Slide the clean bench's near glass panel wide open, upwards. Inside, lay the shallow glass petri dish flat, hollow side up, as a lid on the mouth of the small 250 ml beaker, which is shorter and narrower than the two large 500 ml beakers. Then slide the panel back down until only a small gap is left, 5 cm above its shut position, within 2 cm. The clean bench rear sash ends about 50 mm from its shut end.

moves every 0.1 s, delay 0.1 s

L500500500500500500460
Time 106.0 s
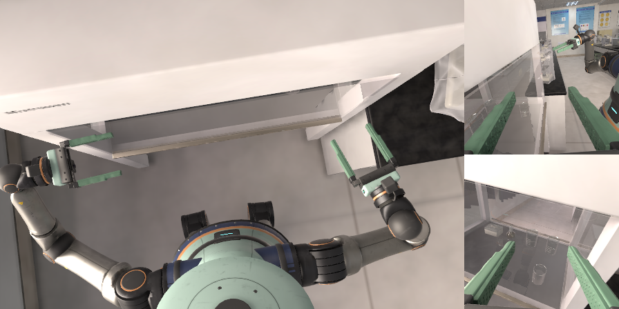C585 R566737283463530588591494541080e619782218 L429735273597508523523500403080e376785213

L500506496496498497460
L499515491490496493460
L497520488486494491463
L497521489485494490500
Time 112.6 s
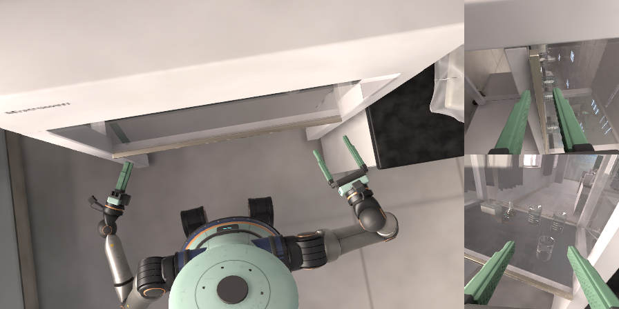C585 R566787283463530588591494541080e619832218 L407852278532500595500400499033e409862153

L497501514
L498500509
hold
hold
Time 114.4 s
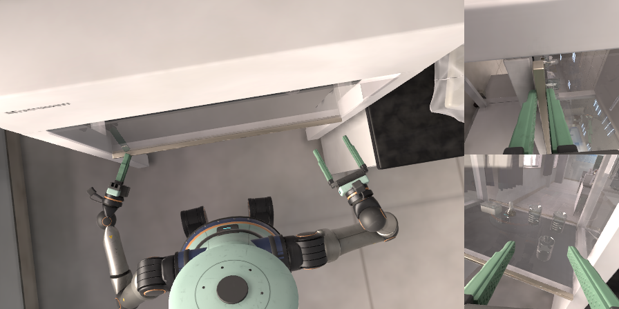C585 R566787283463530588591494541080e619832218 L406853284532501595501400501014e403862159

L500465500
L500455499e475481500
L499451499e472478502
L500448499
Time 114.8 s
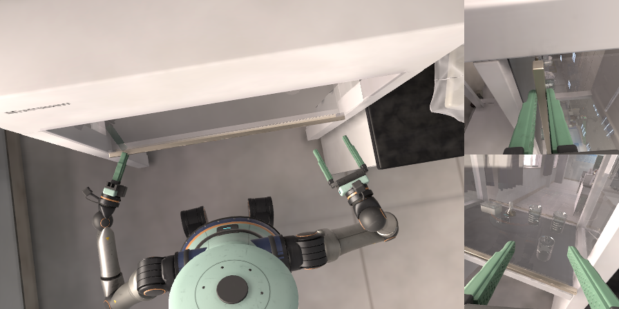C585 R566787283463530588591494541080e619832218 L406838284532501595501400501014e391853159

L500449499
L500448499
L500447498
L500447498
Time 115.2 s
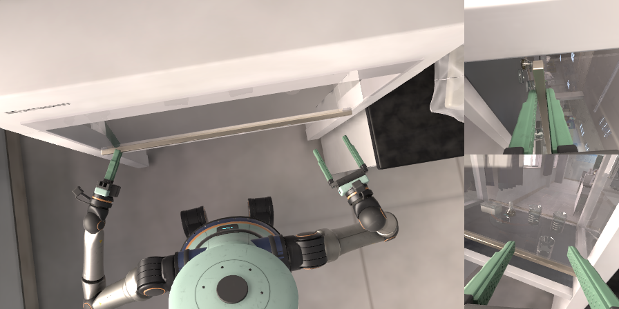C585 R566787283463530588591494541080e619832218 L406817284531501595501400501014e379841162

L500449498
L500454498501501499500
L500460498
L500467498
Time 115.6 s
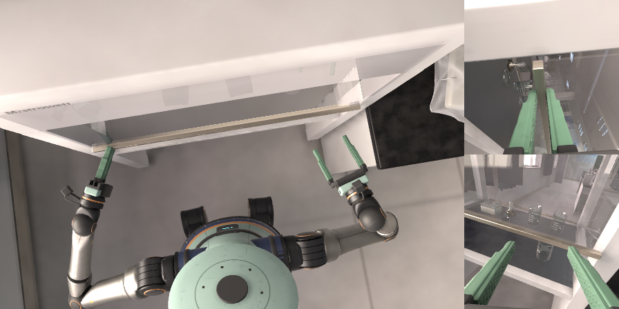C585 R565787283463530588591494541080e619832218 L406796285532501595501400501014e372832169

L500477498
L500488498
L500496498
hold
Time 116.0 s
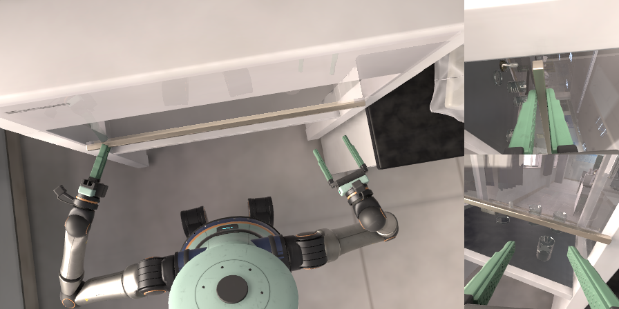C585 R565787283463530588591494541080e619832218 L406789285532501595501400501014e370829171

hold
R492512511500495502460
R482525524500490503460
R477531530500489503460
R475533532500490504464
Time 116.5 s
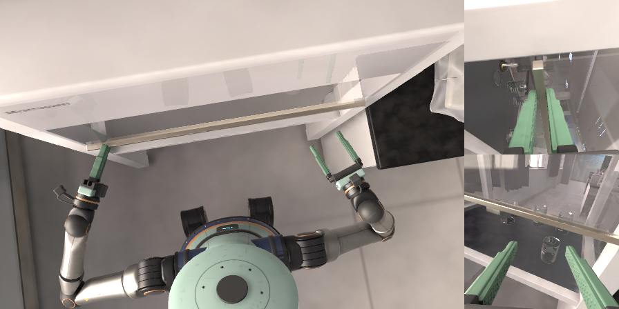C585 R560794290454529584587496549065e616840217 L406789285532501595501400501014e370829171

R473534532501491504500
R471535531501493503500
R471534529501495502500
R469535528502495502500
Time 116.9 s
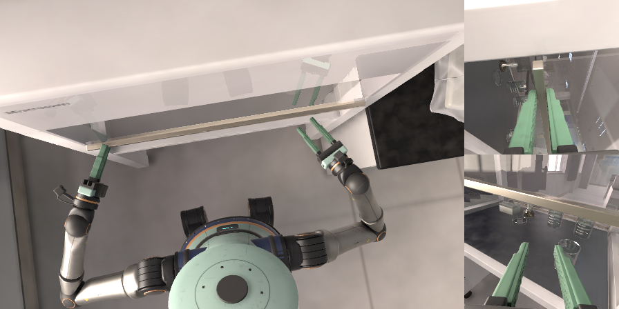C585 R550807302443526578581500559034e613844217 L406789285532501595501400501014e370829171

R468534527502495502500
R466532526502495502500
R463530527502495501500
R462525527501495500500e474516529
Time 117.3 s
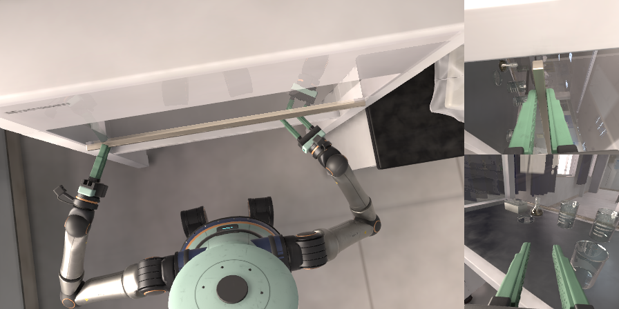C585 R535822314436523574576501565033e609848222 L406789285532501595501400501014e370829171

R459521528500496500500
R457518529499496499500
R457514529497496497500
R456510528496496496500
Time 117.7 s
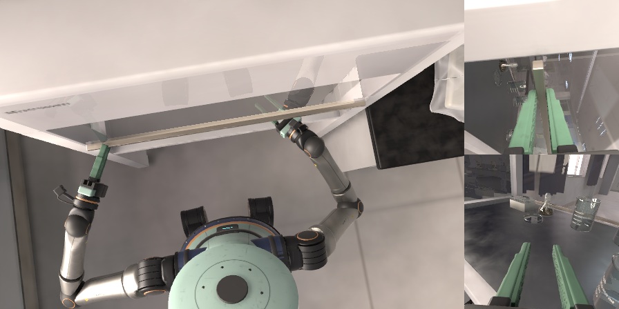C585 R515833329431524569571500571033e593854241 L406789285532501595501400501014e370829171

R454506528497497496500
R453505529497497496500
R454504528497498497500
R452504528497498498500
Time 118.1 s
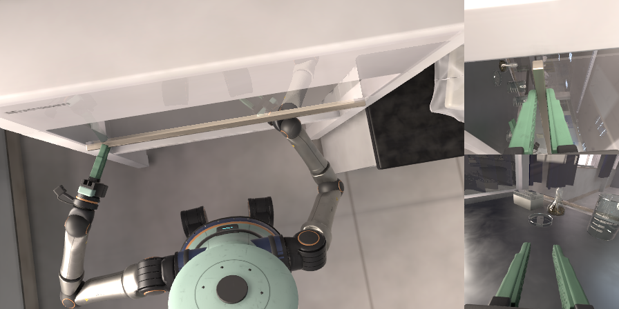C585 R498836340430530564567500574033e580853253 L406789285532501595501400501014e370829171

R453504527498498498500
R454503527498499499500
R452503526
R452503525
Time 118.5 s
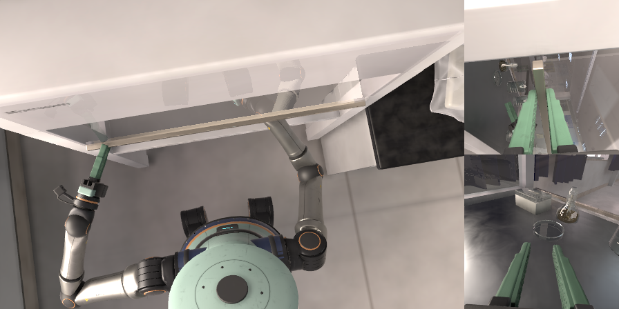C585 R475838354429535561565501576033e556844267 L406789285532501595501400501014e370829171

R455504523
R462503519501502500500
R478501511
hold
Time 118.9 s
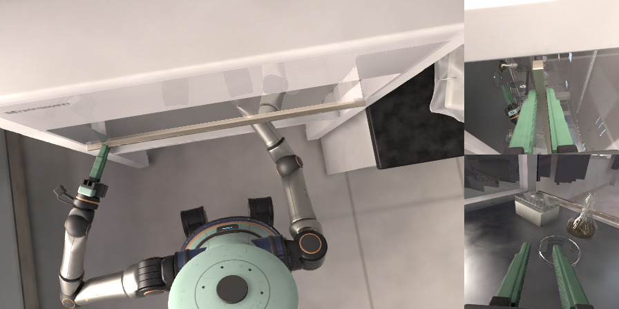C585 R457840363429534562566500575033e541836271 L406789285532501595501400501014e370829171

hold
R501499500
hold
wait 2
R501498500
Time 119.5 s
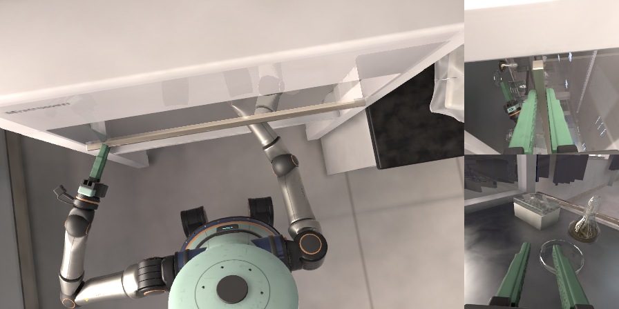C585 R457840364430534562566500575033e541836271 L406789285532501595501400501014e370829171

hold
hold
hold
R490503508
R480507516
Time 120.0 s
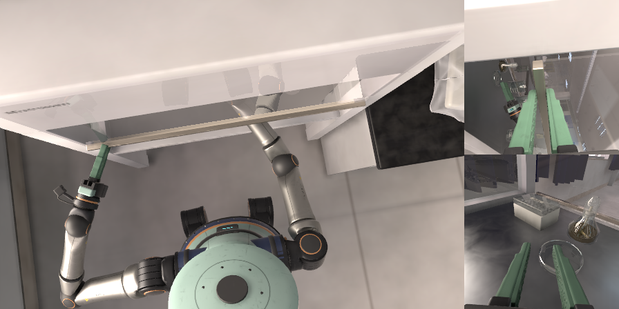C585 R457840364430534562566500575033e541836271 L406789285532501595501400500014e370829171

R478509516
R483509513500500500500
R489512507
R495515502
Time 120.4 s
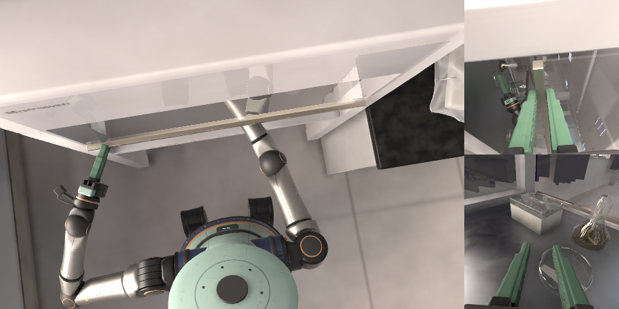C585 R450844371430534562566500575033e528824272 L406789285532501595501400501014e370829171

R498516500500500500500
R498513498
R500507498
R500503499
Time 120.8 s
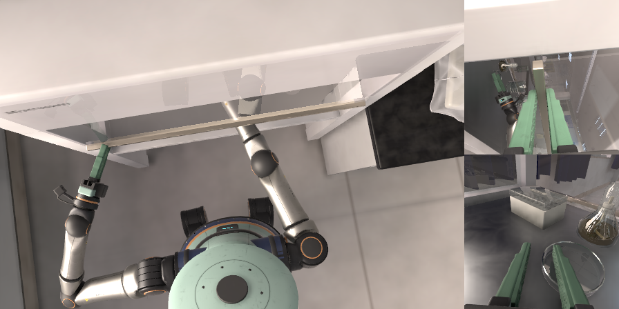C585 R448850371430534562566500575033e522819271 L406789285532501595501400500014e370829171

hold
hold
hold
hold
R500499499500500500467
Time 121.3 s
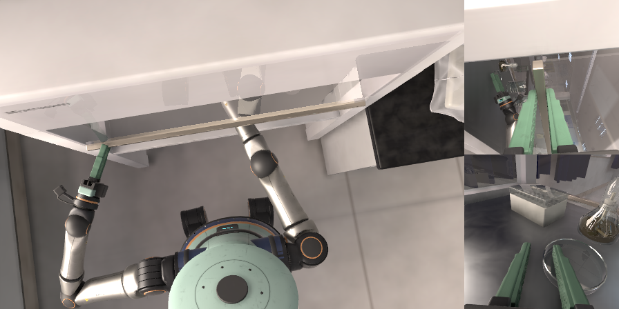C585 R448851371430534562566500575033e522819271 L406789285532501595501400500014e370829171

hold
R501500500
hold
hold
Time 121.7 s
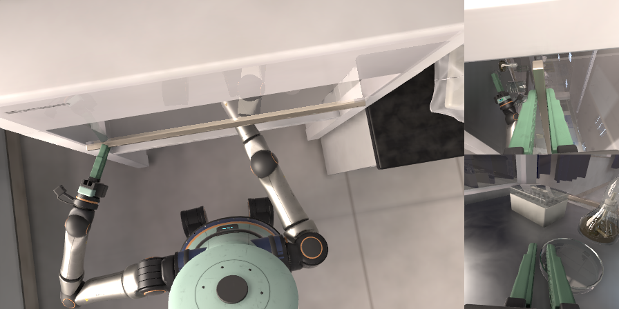C585 R448851371430535562566500575008e522819271 L406789285532501595501400500014e370829171

hold
R501496500
R502489501
R505483501
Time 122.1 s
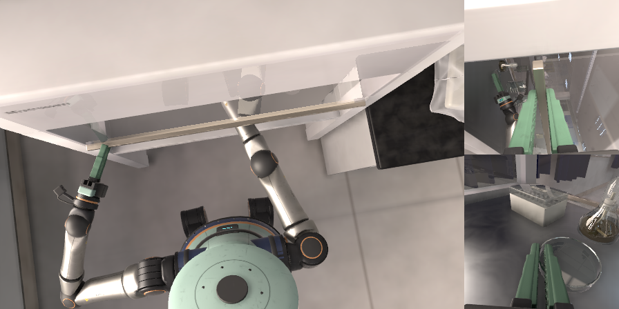C585 R448850371430535562566500575007e523820271 L406789285532501595501400500014e370829171

R508481499
R509483497
R506490497
hold
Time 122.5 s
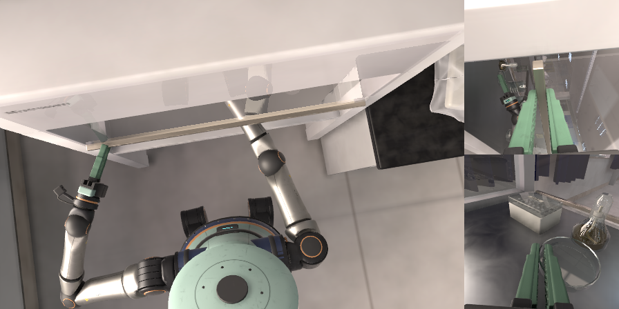C585 R451843371430535562566500575007e529825272 L406789285532501595501400501014e370829171

hold
R513496499501506500500
R526493497501511499500
R534493494500513499500 L501499498
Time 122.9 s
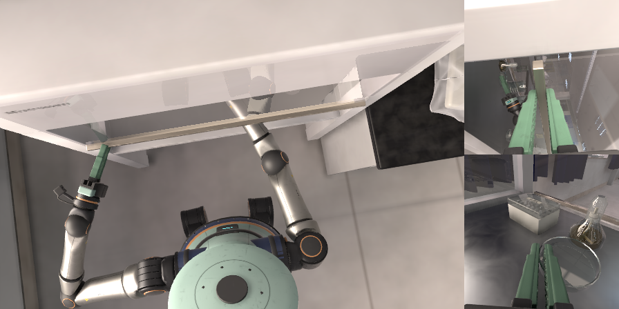C585 R453842371432534565569500572007e533828272 L406789285532501595501400501014e370829171

R540491493500516500500e525530491
R544490492500518500500
R542488493500517500500e526511497
R537486494500515500500e543483510
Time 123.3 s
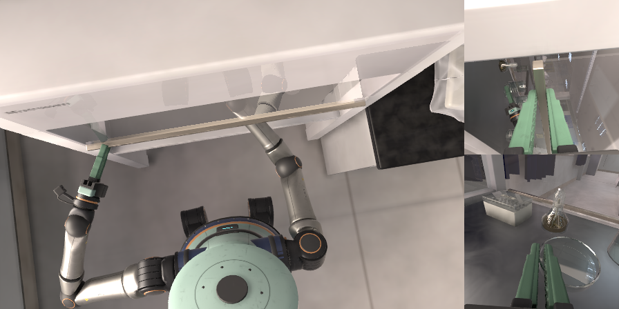C585 R472838366451535580585499553007e549841269 L406789285532501595501400501014e370829171

R539486493499515501500e554461517
R548485490498517501500e554456513
R554481488499518501500e547454508
R553477488502518500500e540449504
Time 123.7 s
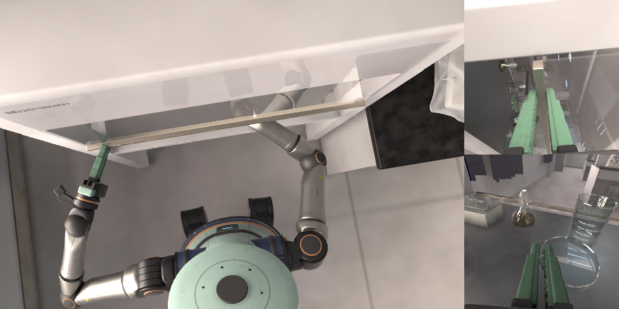C585 R490833362471535589595500531007e571824274 L406789285532501595501400501014e370829171

R552475489505518499500e532444501
R551475490506517498500e526447497
R551479490505518498500e518461495 Le501502499
R550486489503519499500e514478494
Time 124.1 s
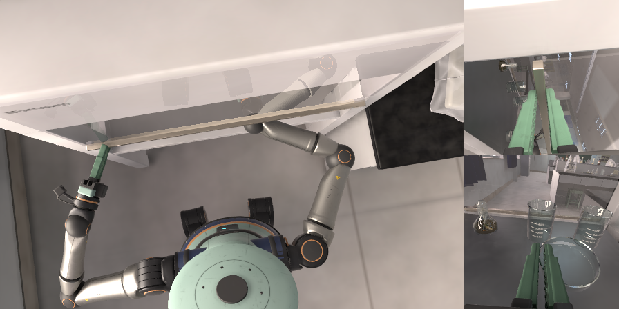C585 R510824357492528596600497509007e581807273 L406789285532501595501400501014e370829171

R549494488501520500500e511491495
R547500488499520501500e508497496
R543504489498519502500
R538506489497517503500
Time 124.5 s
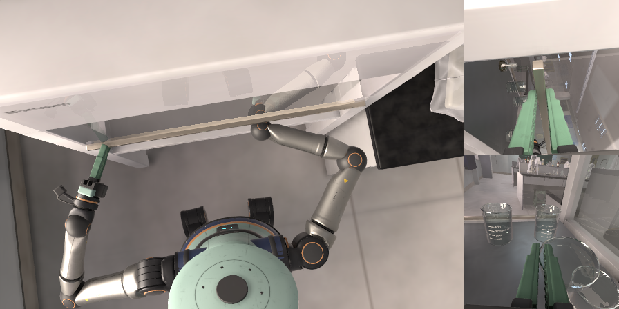C585 R533822352522527594597498477007e587802270 L406789285532501595501400501014e370829171

R527504492498512503500e504496498
R512502497
hold
hold
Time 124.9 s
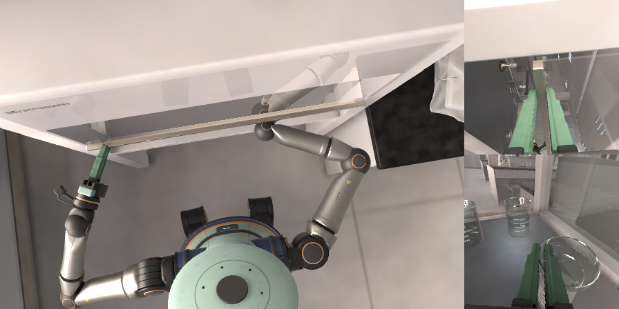C585 R543823349534529589593500464007e589801269 L406789285532501595501400500014e371829171

hold
hold
R500499499
hold
R500499499
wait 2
R499505501498500500500
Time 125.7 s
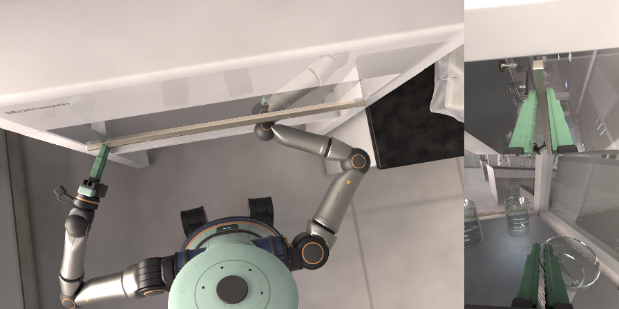C585 R542823349534529589593500464007e589801269 L406789285531501595501400501014e370829171

R498510502497500501500
R498510501497500501500
R499508500497500501500
R500504500
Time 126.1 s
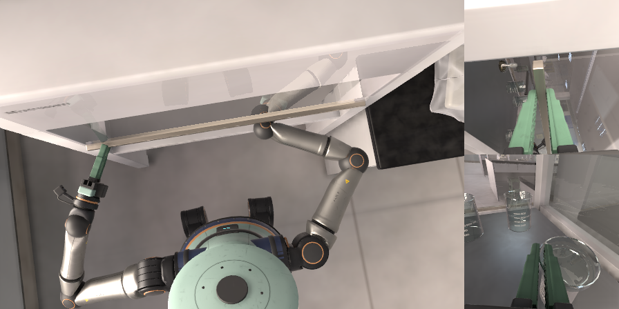C585 R541827350534534588593500464006e587802270 L406789285531501595501400501014e370829171

R501501500
hold
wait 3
R502500500
hold
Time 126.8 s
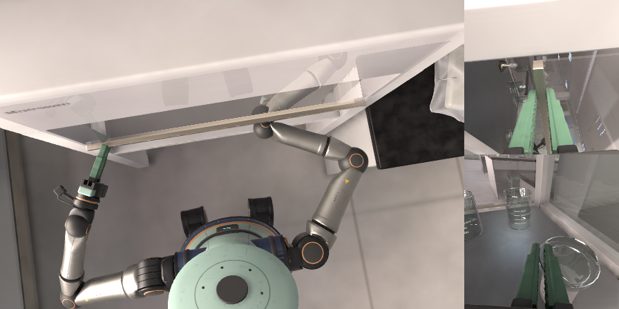C585 R542828350534534588593500464006e587802270 L406789285532501595501400501014e370829171

R501500499
hold
hold
R500500500500500500527
hold
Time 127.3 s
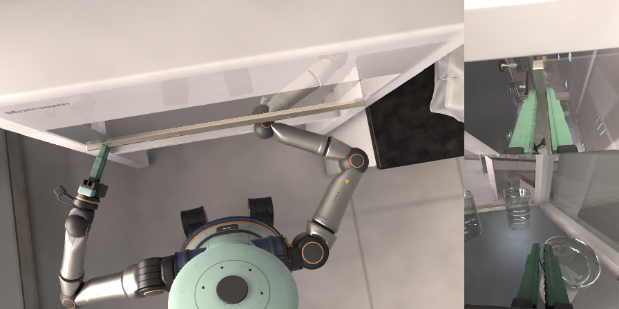C585 R542828350534534588593500464006e588802270 L406789284532501595501400501014e370829171

hold
hold
hold
hold
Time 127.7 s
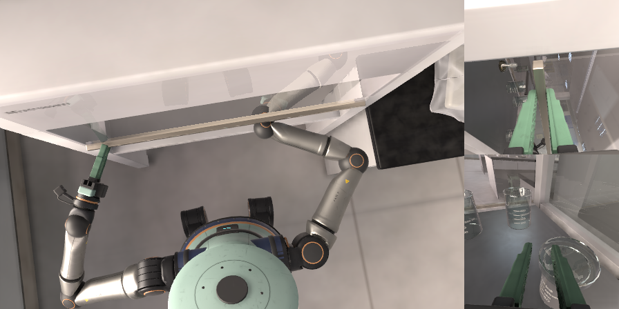C585 R542828350534534588593500464033e588802270 L406789284532501595501400501014e370829171

R501498499501500500500
R501489499505500499500
R499482499508499497500e501490499
R490484494508496496500e499488500
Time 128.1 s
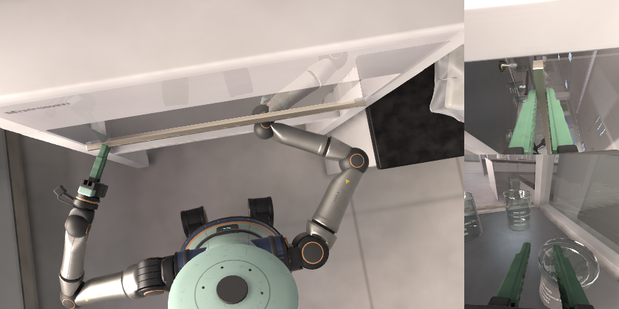C585 R542825350534530589593500464033e588800270 L406789284531501595501400501014e370829171

R480490489506494495500e494486502
R470498486502492495500e488488505
R464505487498491495500
R465514488493489498500
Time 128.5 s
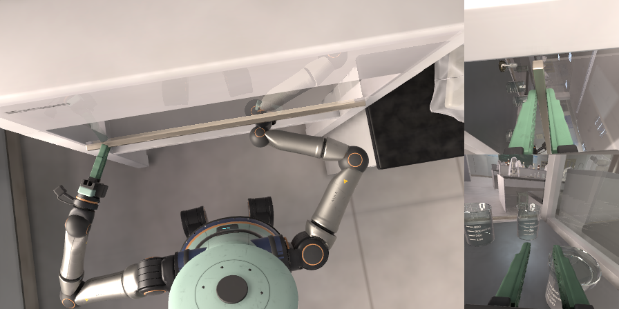C585 R532822345526522594596495474033e583796272 L406789284531501595501400501014e370829171

R471522488489487501500
R483525488488486503500
R496524488488486503500
R508522483488486503500
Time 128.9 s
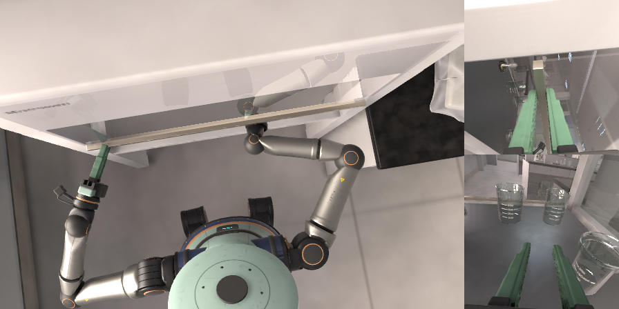C585 R521832340508537592600494494033e587798270 L406789284532501595501400500014e370829171

R517519477489485503500
R526515471490484502500e551500461
R533512466491483500500e553499450
R536507465492484499500
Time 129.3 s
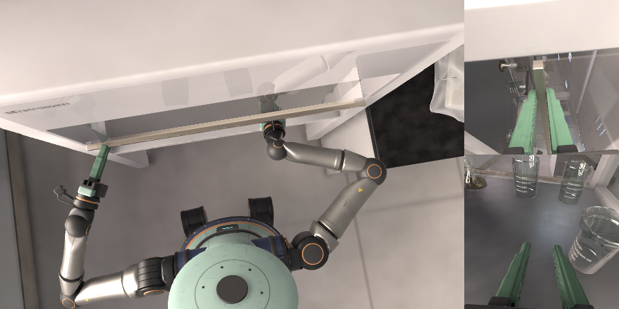C585 R528839331489550586599498514033e603799259 L406789284532501595501400500014e370829171

R539505463493485500500
R539503463496486500500
R539502463498486499500
R540501463499487499500e518518422
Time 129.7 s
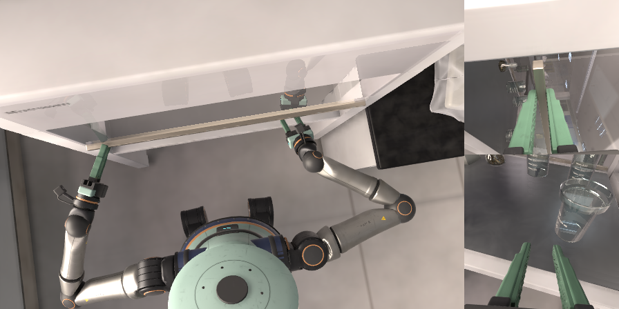C585 R546842313469559575592500539033e624803222 L406789284532501595501400500014e370829171

R537500464501488500500
R532500467502490501500
R529499471503493502500
R523499476503496502500 L500500498
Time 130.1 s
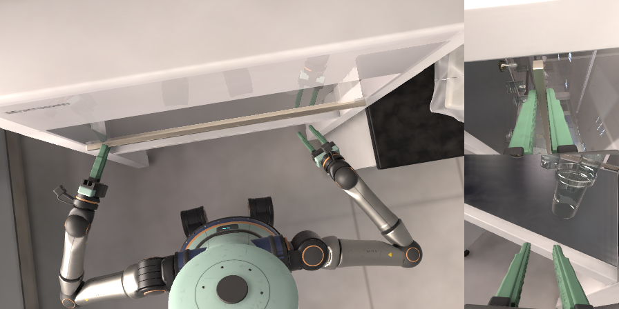C585 R559841299457557570586500552033e626809198 L406789284532501595501400500014e370829171

R518500481503498501500
R509500489502499501500
hold
hold
